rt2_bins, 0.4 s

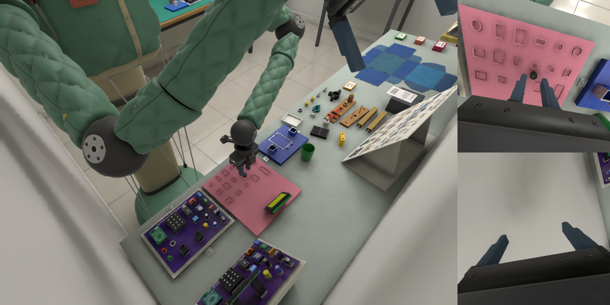R 863 150 1493, 78 -27 -57, -58 4 -81, 110. L 522 196 836, 0 0 -100, -9 100 0, 29. Camera 982 -190 1649, -53 37 -76, 63 78 -6

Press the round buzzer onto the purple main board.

0 128 128 128 128 128 128 0 128 127 126 128 128 128 188
